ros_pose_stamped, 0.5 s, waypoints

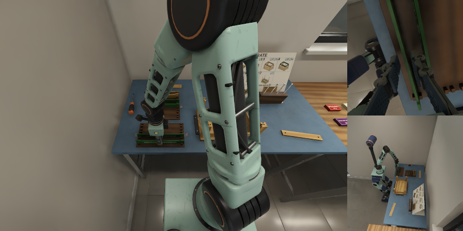R 320 209 55, 1 0 -100, 100 0 1, 23. Base. Head 0 53. Camera -5 135 689, 61 0 -79, 0 -100 0
pose: {position: {x: 0.3201, y: 0.2090, z: 0.0551}, orientation: {x: 0.706, y: 0.708, z: 0.003, w: 0.005}}
gripper: {position: 0.0230}
base: {forward: 0.0000, left: 0.0000, turn_left: 0.000}
head: {pan: 0.000, tilt: 0.918}

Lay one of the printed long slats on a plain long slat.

pose: {position: {x: 0.3204, y: 0.2091, z: 0.0433}, orientation: {x: 0.706, y: 0.708, z: 0.005, w: 0.005}}
base: {forward: -0.0001, left: -0.0002, turn_left: 0.000}
head: {pan: 0.002, tilt: 0.918}
